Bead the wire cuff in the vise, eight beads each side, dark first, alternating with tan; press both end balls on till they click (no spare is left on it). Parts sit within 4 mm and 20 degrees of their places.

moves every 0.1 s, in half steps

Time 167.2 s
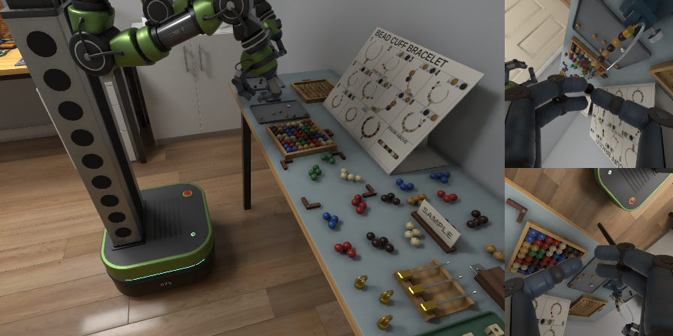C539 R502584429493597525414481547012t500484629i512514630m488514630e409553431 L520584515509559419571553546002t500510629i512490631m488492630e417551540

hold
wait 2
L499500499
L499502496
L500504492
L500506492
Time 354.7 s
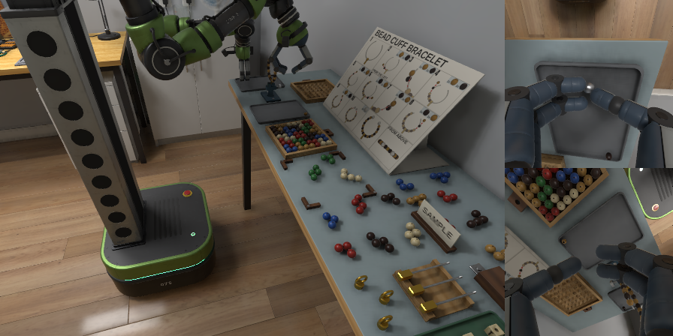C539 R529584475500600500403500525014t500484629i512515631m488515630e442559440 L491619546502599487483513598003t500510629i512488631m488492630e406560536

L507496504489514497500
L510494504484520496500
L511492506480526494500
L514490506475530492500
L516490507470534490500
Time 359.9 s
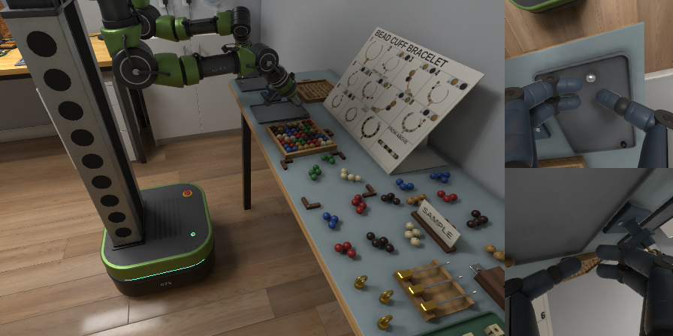C539 R530613493517567572425461554014t500484629i512515631m488515630e427561431 L491616547500600496507504600014t500516629i512485630m488485631e403561536

hold
R499502501
hold
hold
hold
L499500501501502499500
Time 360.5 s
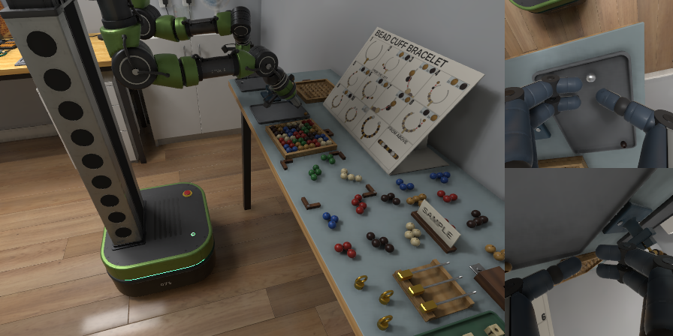C539 R530614494517566573425460553014t500484629i512515631m488515630e427561431 L491616547500600496507504600014t500516629i512485630m488485631e403561536

L500500503504506499500
L501502504508508497500
L501504507511512497500
L501506507513512499500
L501506507513514499500
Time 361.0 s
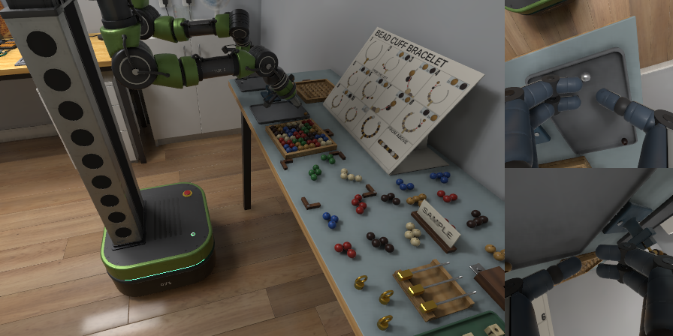C539 R530614494517566573425460553014t500484629i512515631m488515630e427561431 L491617548501600503514497599014t500516629i512485630m488485631e402561536

L501506507511512497500
L501504507511512497500
L501504507510510499500
L501504507510510499500
L500504506510508499500
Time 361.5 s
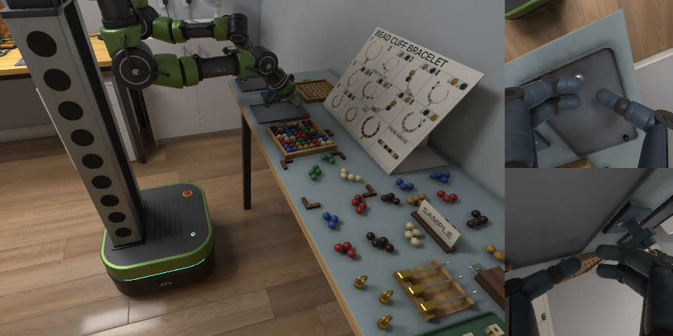C539 R530614494517566573425460553014t500484629i512515631m488515630e427561431 L492618550502599510521490597014t500516629i512485630m488485631e401561536

L500504503507508499500
L500506503506506497500
L500508503504504499500
L499510501
L500508500
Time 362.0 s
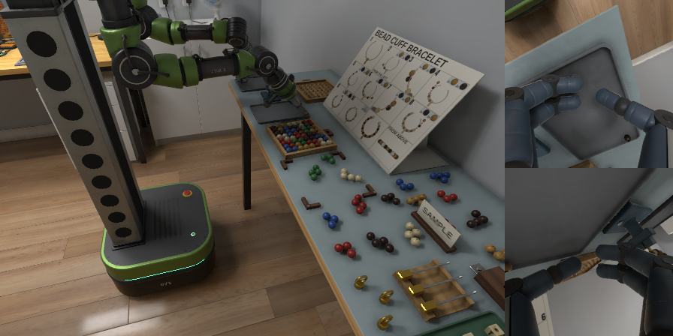C539 R530614494517566573425460553014t500484629i512515631m488515630e427561431 L492620550504599513525486596014t500516629i512485630m488485631e400561536

L501506499
L504502496
L506502494
L506502494i500499501
L507502496i500499502
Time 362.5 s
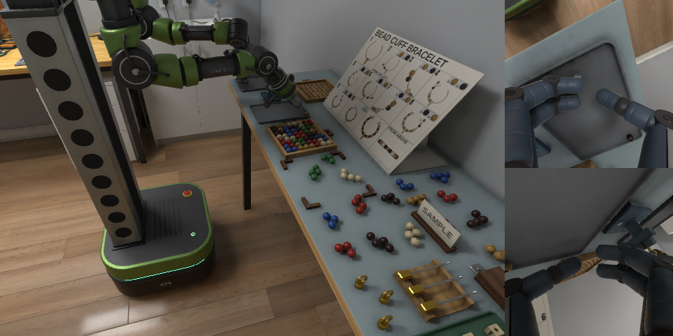C539 R530614494517566573425460553014t500484629i512515631m488515630e427561431 L494620550504599514525486596014t500516629i512486629m488485631e402561535

L507500496
L508500494
L507500493i500498503
L506496494
L501490496i500497502
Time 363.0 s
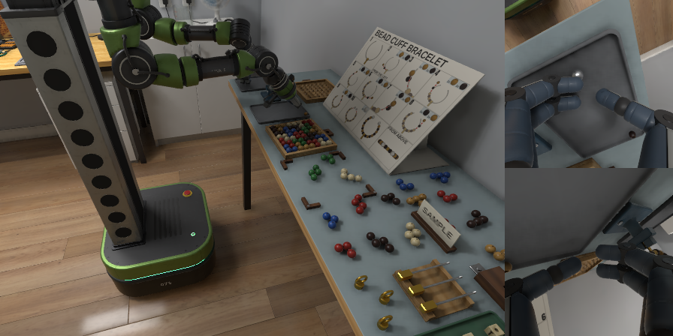C539 R530614494517566573425460553014t500484629i512515631m488515630e427561431 L495620548503599514525486596014t500516629i512485631m488485631e404561535

L497488497496500501500
L494488497490500501500
L490492496486500503500i500501499
L490494493483500503500
L489494492482500504500
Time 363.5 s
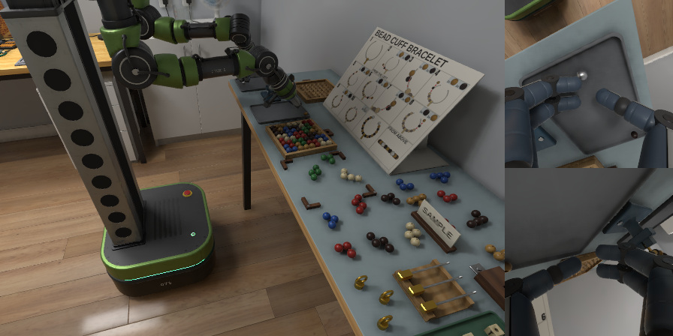C539 R530613494517566573425460553014t500484629i512515631m488515630e427561431 L494618547502600506525494597015t500516629i512484631m488485631e403561535

L490494493483500506500
L490496493484500504500
L492496494486500503500
L493498496489500503500
L493498496492500503500
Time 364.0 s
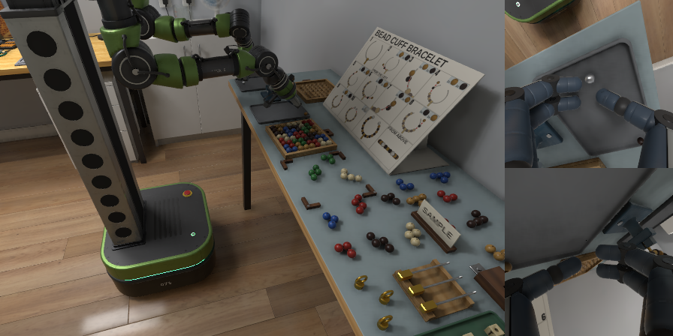C539 R530614494517566573425460553014t500484629i512515631m488515630e427561431 L493618546499600496525504597015t500516629i512485631m488485631e402561536

L494498497493500501500
hold
hold
hold
L499500499
L500504500503500500500
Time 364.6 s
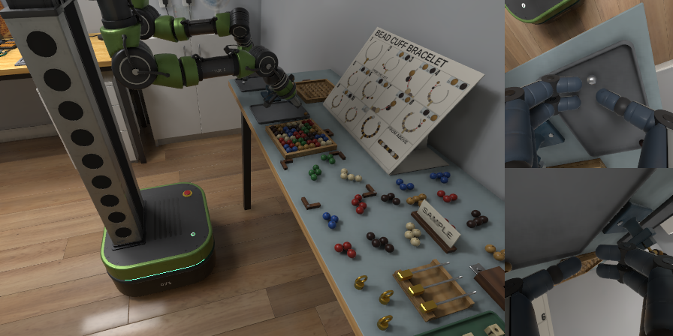C539 R530614494517566573425460553014t500484629i512515631m488515630e427561431 L492618546499600493525507597015t500516629i512485631m488485631e402561536

L499510501504500499500
L499514501507500499500
L497518500
L497518500
L497516500
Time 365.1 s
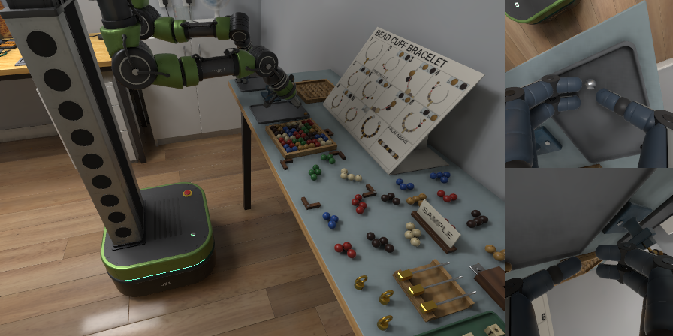C539 R530614494517566573425460553014t500484629i512515631m488515630e427561431 L492621546499600497525504597015t500516629i512485631m488485631e402561536

L497512500
L499510499
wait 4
L499500501
hold
hold
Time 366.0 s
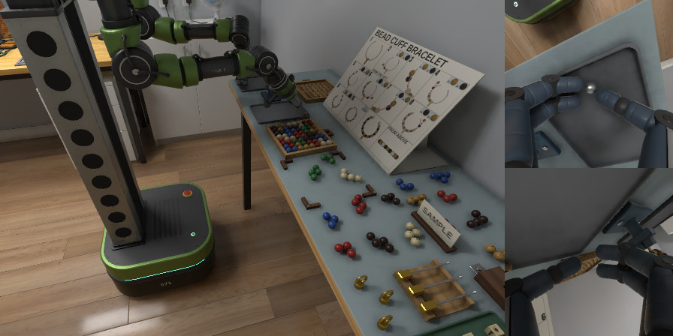C539 R530614494517566573425460553014t500484629i512515631m488515630e427561431 L492623546499600497525504597015t500516629i512485631m488485631e402561536

hold
Lt500496500i500505500m500504500
L497500500t500495500m500505500
Lt500495500i500505500m500505500
Lt500495500i500506499m500505500
Lt500501500i500501499m500505500
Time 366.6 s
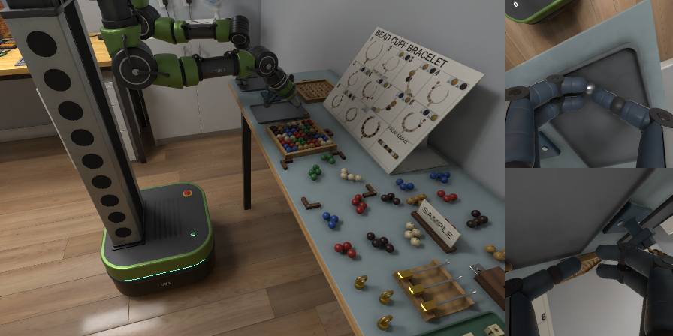C539 R530614494517566573425460553014t500484629i512515631m488515630e427561431 L492623546499600497525504597005t500511630i512489631m488490631e402561536

Lt500501500m500505500
Lt500499499i500501499m500500499
Lt500497499i500502500m500499500
Lm500499500
Li500502499
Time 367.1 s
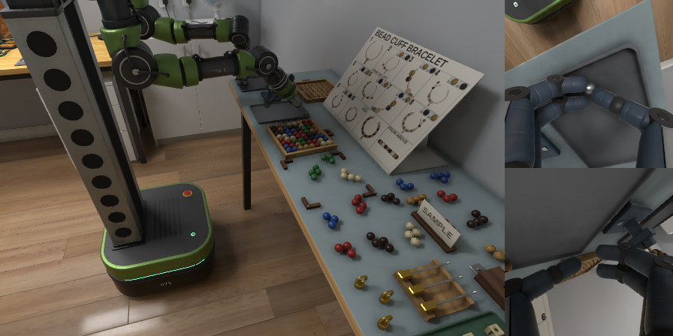C539 R530614494517566573425460553014t500484629i512515631m488515630e427561431 L492623546499600497525504597003t500511629i512489631m488492630e402561536

hold
hold
hold
L500498500
L500496500
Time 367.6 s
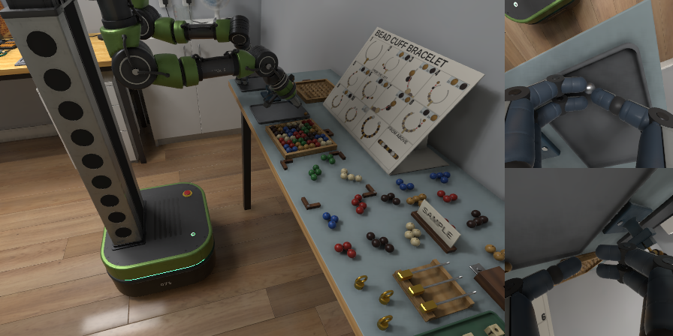C539 R530614494517566573425460553014t500484629i512515631m488515630e427561431 L492623546499600497525504597003t500511629i512489631m488492630e402561536

L500492500
L499490499
L497488500
L497490500
hold
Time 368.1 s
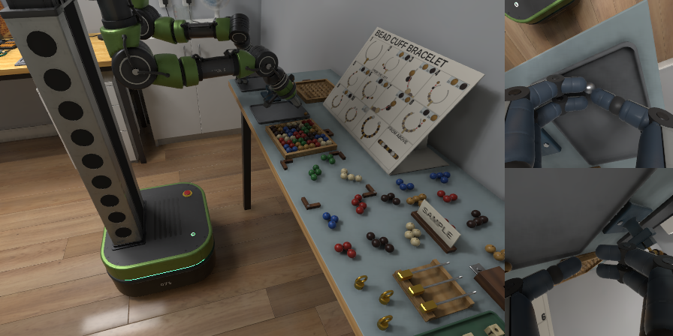C539 R530614494517566573425460553014t500484629i512515631m488515630e427561431 L492621546499600497525504597003t500511629i512489631m488492630e402561536

hold
hold
L500498500499502499500
L501496501496504499500
L504496501490506499500
L507494504483510497500
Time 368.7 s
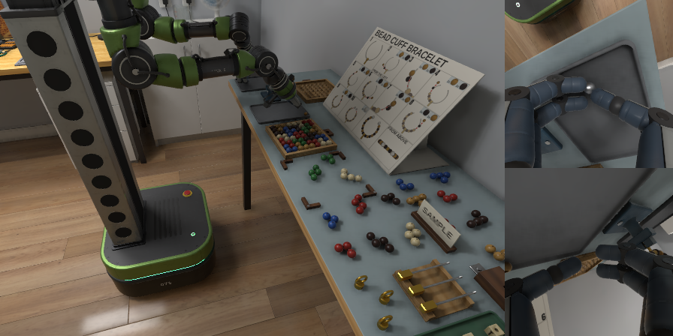C539 R530614494517566573425460553014t500484629i512515631m488515630e427561431 L493621546499600495527505596003t500511629i512489631m488492630e402561536

L511492506476514496500
L514488508470518493500
L517486508466520492500
L520486511462522490500
L523486511459524487500
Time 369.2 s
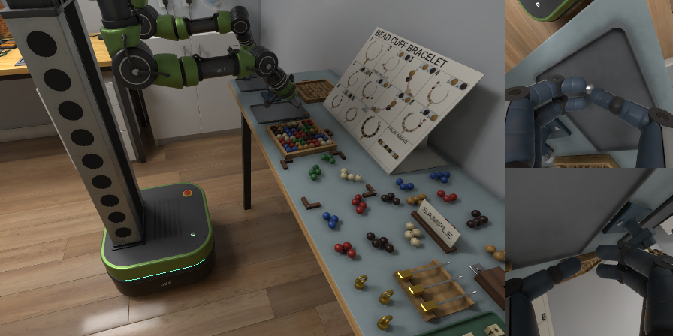C539 R530614494517566573425460553014t500484629i512515631m488515630e427561431 L496619547501597474538523589003t500511629i512489631m488492630e402561537

L523486511459524484500
L523486511458524483500
L521486510459524482500
L521486510458522480500
L523482508459520479500
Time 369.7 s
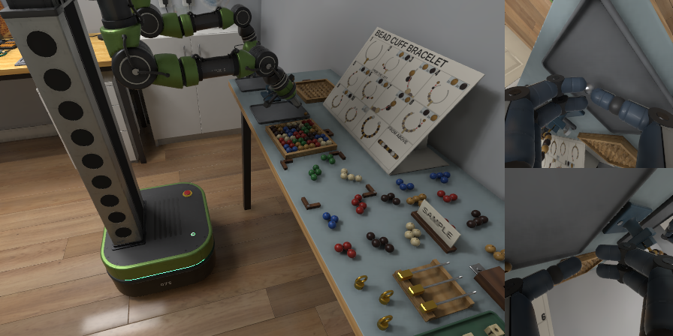C539 R530614494517566573425460553014t500484629i512515631m488515630e427561431 L501616548504585447556542571003t500511629i512489631m488492630e406560540

L524474507460520480500
L524460501463518480500
L525434492470516484500
L524412479476512490500
L525396466483508494500
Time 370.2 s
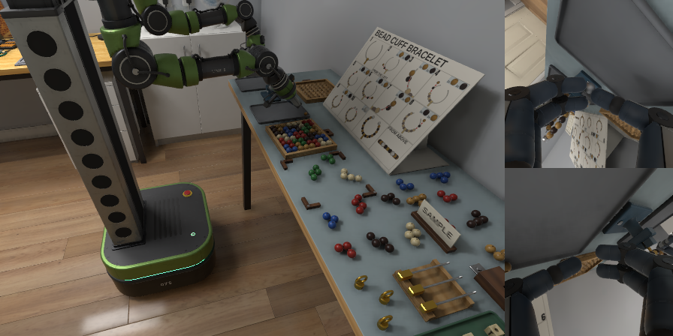C539 R530614494517566573425460553014t500484629i512515631m488515630e427561431 L506607548506569428569550553003t500511629i512489631m488492630e411559544

L525392455489506500500
L527396448
L530400439
L533410431
L535420422
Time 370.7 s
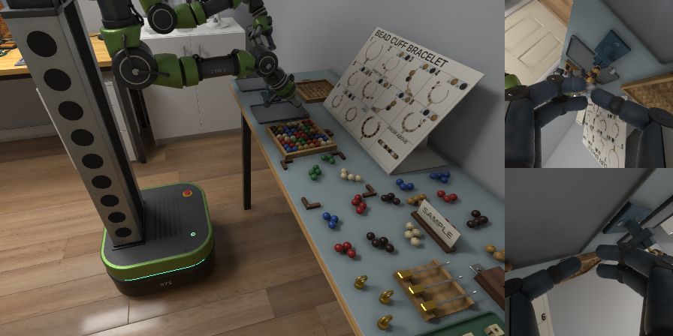C539 R530614494517566573425460553014t500484629i512515631m488515630e427561431 L512586537504565424570552549003t500511629i512489631m488492630e417558544

L535440414501500499500
L531462409503498497500
L527488417
L520510426501496496500
L511524443
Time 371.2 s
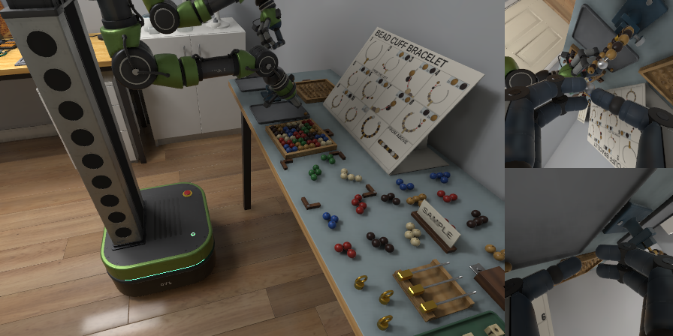C539 R530614494517566573425460553014t500484629i512515631m488515630e427561431 L519579520506566425570550550003t500511629i512489631m488492630e421557540

L506530458
L501524473
L500516483
L500508492
L499504496500498500500
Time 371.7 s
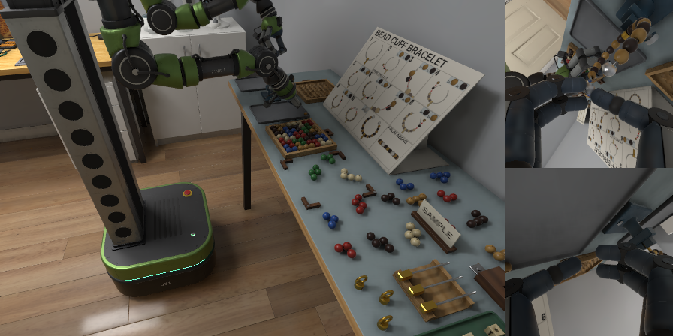C539 R530614494517566573425460553014t500484629i512515631m488515630e427561431 L520584514507566425570550551003t500511629i512489631m488492630e420558539

hold
hold
hold
R501494499
R507488496
